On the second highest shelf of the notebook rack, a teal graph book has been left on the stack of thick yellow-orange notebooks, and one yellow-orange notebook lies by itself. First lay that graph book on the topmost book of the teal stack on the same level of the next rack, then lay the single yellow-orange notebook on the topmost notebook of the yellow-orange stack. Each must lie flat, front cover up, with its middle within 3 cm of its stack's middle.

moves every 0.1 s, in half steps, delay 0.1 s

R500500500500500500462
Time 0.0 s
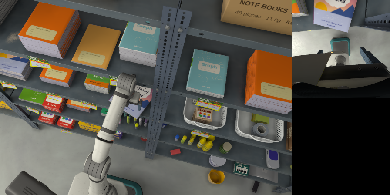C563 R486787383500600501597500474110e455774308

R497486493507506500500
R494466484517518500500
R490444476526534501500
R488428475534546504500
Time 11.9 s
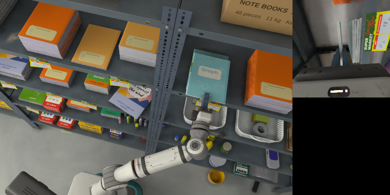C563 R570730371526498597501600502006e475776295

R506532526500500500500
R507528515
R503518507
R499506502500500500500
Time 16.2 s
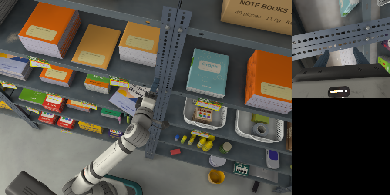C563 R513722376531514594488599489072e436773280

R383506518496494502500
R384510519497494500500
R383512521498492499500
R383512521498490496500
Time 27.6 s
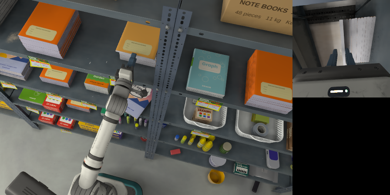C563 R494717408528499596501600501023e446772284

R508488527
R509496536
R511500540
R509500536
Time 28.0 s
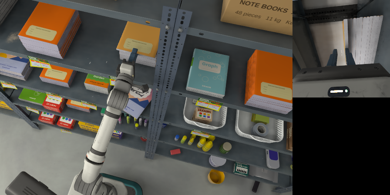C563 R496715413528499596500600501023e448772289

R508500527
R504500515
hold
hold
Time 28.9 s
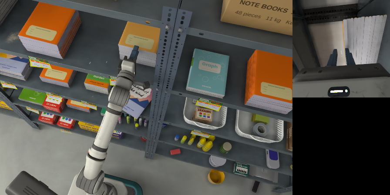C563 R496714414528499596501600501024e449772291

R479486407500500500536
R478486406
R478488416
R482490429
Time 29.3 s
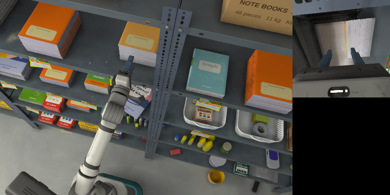C563 R492711395528498596501600501061e442773277

R486492444
R491494457
R494498477
hold
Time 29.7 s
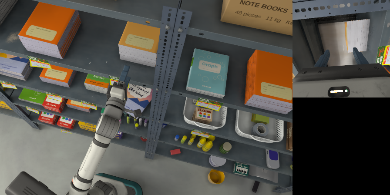C563 R488710383528499596501600501070e436774269

hold
hold
hold
hold
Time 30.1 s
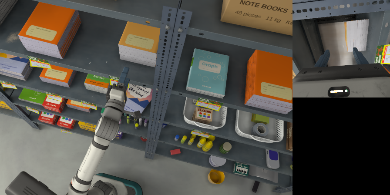C563 R488710382528499596501600501070e436774269

hold
hold
hold
hold
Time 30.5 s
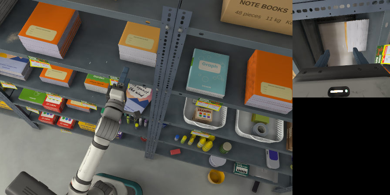C563 R488710382528499596501600501070e436774269

hold
hold
hold
hold
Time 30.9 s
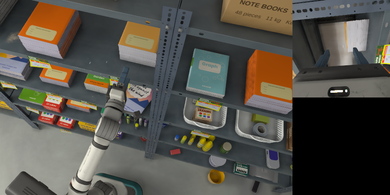C563 R488710382528499596501600501070e436774269

done
